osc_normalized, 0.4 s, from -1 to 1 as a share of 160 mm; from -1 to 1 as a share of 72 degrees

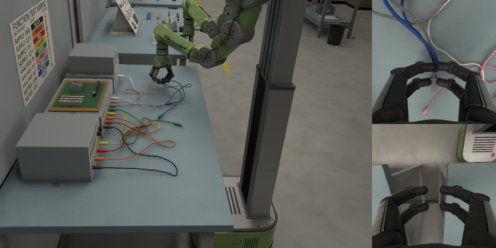R 253 -545 86, 0 0 -100, -1 100 0, 20, tips 19 -18 131, 18 18 131, -18 18 130, -18 -18 131. L 403 -144 39, 0 -1 -100, 93 38 -1, 0, tips 20 8 130, 18 -2 127, -18 -12 132, -18 12 133. Base. Camera 411 1590 781, -7 -87 -49, -100 5 5

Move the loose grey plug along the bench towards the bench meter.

[0.000, 0.000, 0.000, 0.000, 0.000, 0.000, 0.68, 0.000, 0.000, 0.000, 0.000, 0.000, 0.000, 0.000, 0.000, 0.000, 0.000, 0.000, 0.000, -0.001, -0.093, -0.144, 0.006, -0.003, -0.046, 1.00, 0.000, 0.000, 0.000, 0.000, 0.000, 0.000, 0.000, 0.000, 0.000, 0.000, 0.000, 0.000, 0.000, 0.000, 0.000]
